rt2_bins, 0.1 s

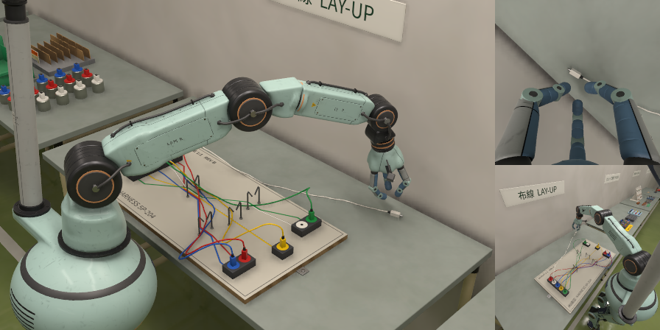R 664 -326 68, 22 -10 -97, -26 95 -16, 26, tips 0 -21 147, 19 10 147, -18 11 146. Base. Camera -595 -1128 1044, 58 63 -52, 73 -68 -1

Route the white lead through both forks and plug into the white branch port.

0 128 128 123 128 128 128 207 128 128 128 128 128 128 128 128 128 128 128 128
